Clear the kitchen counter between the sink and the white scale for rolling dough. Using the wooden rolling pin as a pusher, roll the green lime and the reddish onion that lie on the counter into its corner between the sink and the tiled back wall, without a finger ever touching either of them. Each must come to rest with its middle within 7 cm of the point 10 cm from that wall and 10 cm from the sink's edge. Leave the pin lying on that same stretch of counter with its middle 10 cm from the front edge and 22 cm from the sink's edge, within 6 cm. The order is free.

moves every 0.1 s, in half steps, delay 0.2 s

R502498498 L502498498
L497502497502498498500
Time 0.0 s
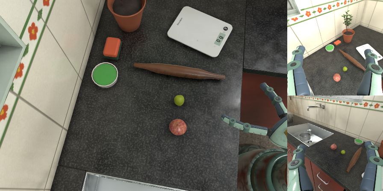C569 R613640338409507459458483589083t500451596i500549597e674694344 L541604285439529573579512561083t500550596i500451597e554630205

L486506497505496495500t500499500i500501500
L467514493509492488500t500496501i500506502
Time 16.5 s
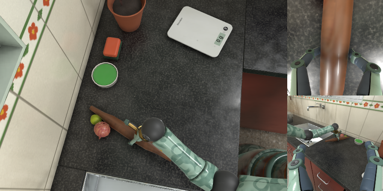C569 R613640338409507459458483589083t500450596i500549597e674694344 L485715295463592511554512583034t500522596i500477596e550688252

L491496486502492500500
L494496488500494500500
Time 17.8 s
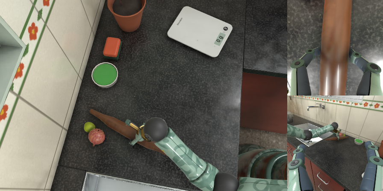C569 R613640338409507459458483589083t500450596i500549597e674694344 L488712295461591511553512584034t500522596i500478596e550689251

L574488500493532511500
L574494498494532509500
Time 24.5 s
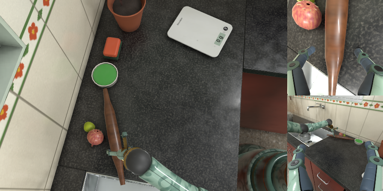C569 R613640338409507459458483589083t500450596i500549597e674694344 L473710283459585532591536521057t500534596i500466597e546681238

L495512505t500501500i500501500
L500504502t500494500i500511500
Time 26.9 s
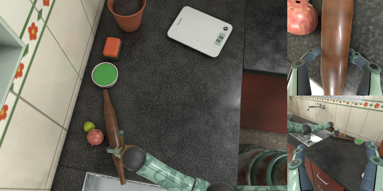C569 R613640338409507459458483589083t500450596i500549597e674694344 L470716285459585532591536521032t500522596i500479596e545681244

L511496498
L519492498
L535486498502500500500
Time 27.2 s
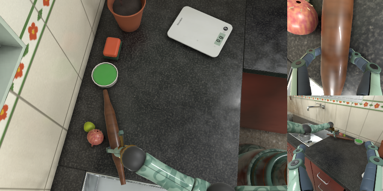C569 R613640338409507459458483589083t500450596i500549597e674694344 L470716285459585532591536521032t500522596i500479596e545681244

L554484498
L574482500500502498500
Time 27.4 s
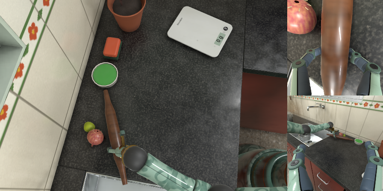C569 R613640338409507459458483589083t500450596i500549597e674694344 L472716285459585532591536521032t500522596i500478596e546682242

L587482505501506496500
L595484507501508496500
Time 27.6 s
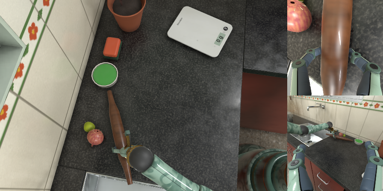C569 R613640338409507459458483589083t500450596i500549597e674694344 L477714285459585533591536521032t500522596i500478596e548684237

L599488508501508496500e523512452
L601492508501508494500e524510458
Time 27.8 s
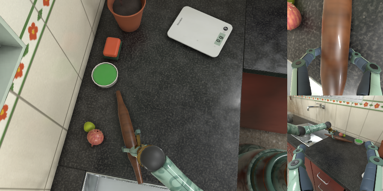C569 R613640338409507459458483589083t500450596i500549597e674694344 L486713286461586534592534519032t500522596i500479596e550686231

L601494508501508494500
L601496508501508496500
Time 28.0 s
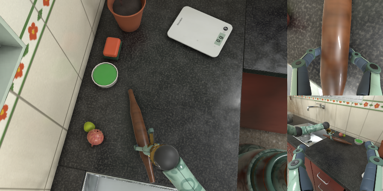C569 R613640338409507459458483589083t500450596i500549597e674694344 L496712286463586535593533517032t500522596i500479596e553688225

L601498508501508496500
L601498508501506494500
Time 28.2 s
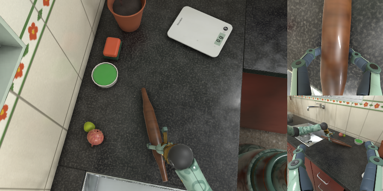C569 R613640338409507459458483589083t500451596i500549597e674694344 L507711287466587536594531514032t500522596i500479596e556689221

L599500508501506494500
L597500507501508496500
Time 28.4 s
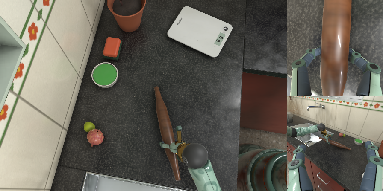C569 R613640338409507459458483589083t500450596i500549597e674694343 L517711288468587537595530512032t500522596i500479596e559691218

L595502507501508496500
L587504507501508496500
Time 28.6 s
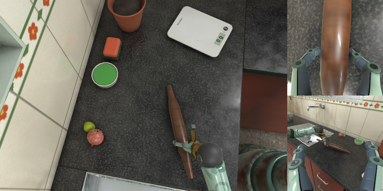C569 R613640338409507459458483589083t500450596i500549597e674694343 L528712289471588538596527510032t500522596i500478596e562693216

L579508505501506496500
L563512504501504496500
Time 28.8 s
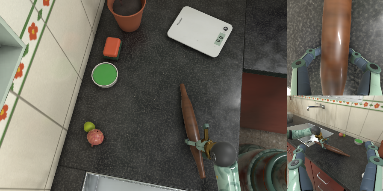C569 R613640338409507459458483589083t500451596i500549597e674694344 L538712290473588539596526507032t500522596i500478596e564695215

L544514504500504498500
L524514501
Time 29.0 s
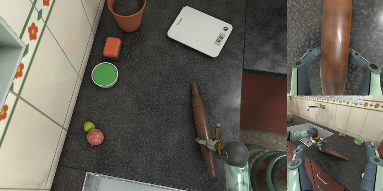C569 R613640338409507459458483589083t500450596i500549597e674694344 L546713291475588540597525505032t500522596i500478596e567697215

L510510500
L502504498
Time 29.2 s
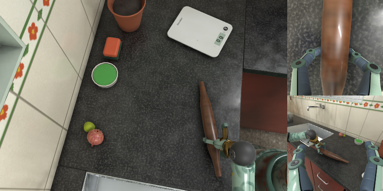C569 R613640338409507459458483589083t500450596i500549597e674694344 L551715291477589540597524504032t500521596i500478596e569698215

hold
hold
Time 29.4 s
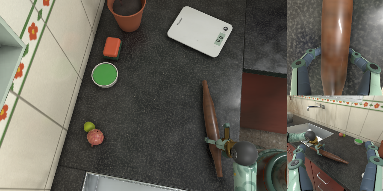C569 R613640338409507459458483589083t500451596i500549597e674694344 L552716291477589540597524503032t500521596i500478596e569699215

hold
hold
L500500498
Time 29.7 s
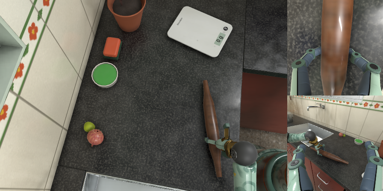C569 R613640338409507459458483589083t500450596i500549597e674694344 L552716291477589540597524503032t500521596i500478596e570699215

hold
hold
Lt500472487i500540475
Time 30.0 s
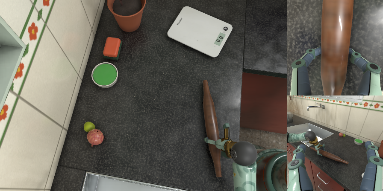C569 R613640338409507459458483589083t500450596i500549597e674694344 L552716291477589540597524503032t500521596i500478596e570699215

Lt500490498i500517496
Lt500501500i500499500
Lt500503500i500497500
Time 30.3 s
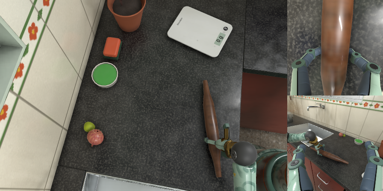C569 R613640338409507459458483589083t500450596i500549597e674694343 L552716291477589540597524503033t500522596i500478596e570699215

Lt500505500i500496500
Lt500511500i500489500
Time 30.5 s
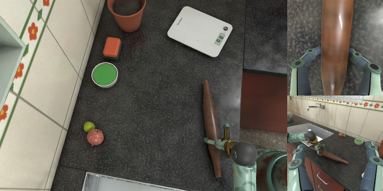C569 R613640338409507459458483589083t500450596i500549597e674694343 L552716291477589540597524503036t500523596i500476597e570699215

Li500490500
Lt500506500i500493499
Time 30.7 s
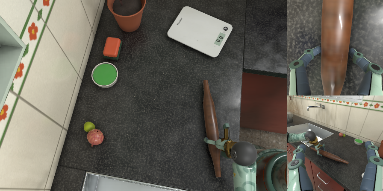C569 R613640338409507459458483589083t500450596i500549597e674694344 L552716291477589540597524503041t500526596i500474597e570699215

hold
hold
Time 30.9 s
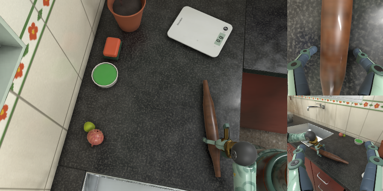C569 R613640338409507459458483589083t500450596i500549597e674694344 L552716291477589540597524503055t500533596i500467597e570699215

Lt500502500i500498500
L503492497
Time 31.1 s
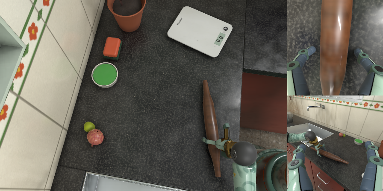C569 R613640338409507459458483589083t500450596i500549597e674694344 L552716291477589540597524503057t500534596i500466596e570699215

L503482495t500505500i500496500
L504466491i500497500
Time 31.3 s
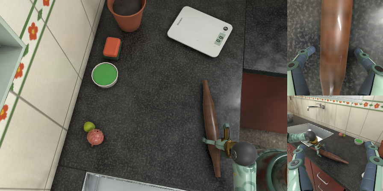C569 R613640338409507459458483589083t500450596i500549597e674694344 L552716291477589540597524503058t500535596i500466596e570699215

L504452491t500504500i500495500
L498434500t500504500i500495500e460482522
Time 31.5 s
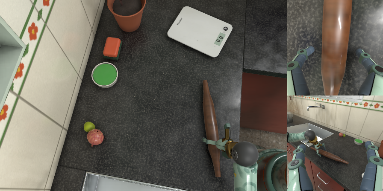C569 R613640338409507459458483589083t500450596i500549597e674694344 L552714291477589540597524503063t500537596i500464596e569698215

L494422509e440464532
L489416514t500505500i500495500e427442531
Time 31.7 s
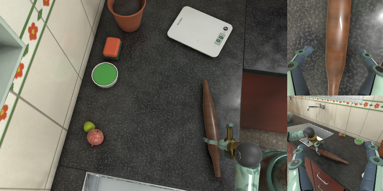C569 R613640338409507459458483589083t500450596i500549597e674694344 L553708290477589540597524503067t500539596i500461596e567697215

L487418513t500503500e430430527
L490436510t500503500i500496500e447436519
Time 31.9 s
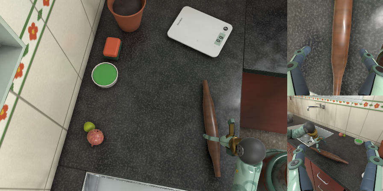C569 R613640338409507459458483589083t500450596i500549597e674694344 L552700291477589540597524503072t500542596i500459596e561694218

L494458507t500502500i500498500e465450509
L499480504e483472504
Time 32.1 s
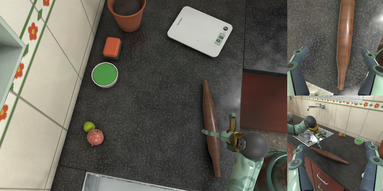C569 R613640338409507459458483589083t500450596i500549597e674694344 L550691293477589540597524503078t500544596i500456596e554686221

hold
L502498498
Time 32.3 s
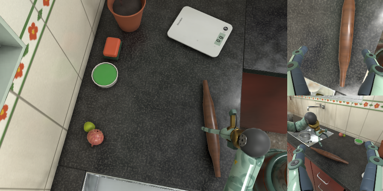C569 R613640338409507459458483589083t500450596i500549597e674694344 L549688294477589540597524503080t500545596i500454596e550681222

hold
hold
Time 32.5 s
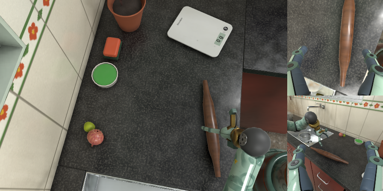C569 R613640338409507459458483589083t500450596i500549597e674694344 L549688294477589540597524503081t500546596i500454596e549679222

hold
hold
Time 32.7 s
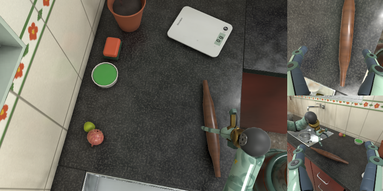C569 R613640338409507459458483589083t500450596i500549597e674694344 L549688294477589540597524503081t500546596i500454596e549679222

hold
hold
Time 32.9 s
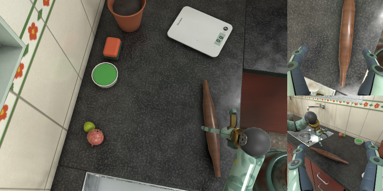C569 R613640338409507459458483589083t500450596i500549597e674694344 L549688294477589540597524503081t500546596i500454596e549679222

hold
hold
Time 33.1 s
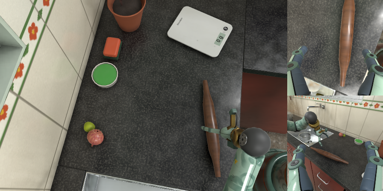C569 R613640338409507459458483589083t500450596i500549597e674694344 L549688294477589540597524503081t500546596i500454596e549679222

done
